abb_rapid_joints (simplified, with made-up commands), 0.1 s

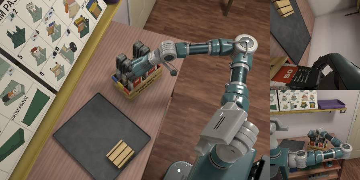R joints 87 83 -87 117 92 -39 -52, 534 -268 230, 58 -15 -80, 30 95 4, 45, tips 15 16 124, 25 76 126, 6 75 125, -10 43 56, -22 41 51. Torso joints 690. Base. Camera 175 280 1317, 25 -38 -89, -87 -49 -4
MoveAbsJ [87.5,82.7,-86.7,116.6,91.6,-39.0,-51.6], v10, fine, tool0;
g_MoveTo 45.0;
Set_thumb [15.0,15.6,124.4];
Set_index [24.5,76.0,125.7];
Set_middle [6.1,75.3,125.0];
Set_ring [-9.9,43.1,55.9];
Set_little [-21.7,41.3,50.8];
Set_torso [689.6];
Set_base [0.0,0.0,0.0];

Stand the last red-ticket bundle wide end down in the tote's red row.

MoveAbsJ [87.3,82.5,-86.9,116.4,91.5,-38.8,-51.6], v20, fine, tool0;
g_MoveTo 30.2;
Set_thumb [15.7,25.7,123.4];
Set_index [23.5,68.9,124.7];
Set_middle [6.1,72.3,124.0];
Set_ring [-10.2,42.5,56.1];
Set_little [-21.3,41.4,50.8];
